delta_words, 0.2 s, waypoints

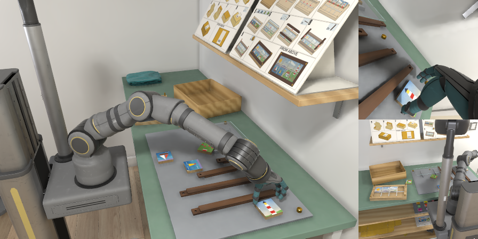R 240 584 626, 0 100 0, 94 0 34, 68, tips 13 -1 105, 18 80 106, 3 79 106. Base. Camera 631, -1 45 89, 100 3 0

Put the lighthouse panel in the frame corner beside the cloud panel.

R down 4 tipaway 0t500500500i500500500m500500500
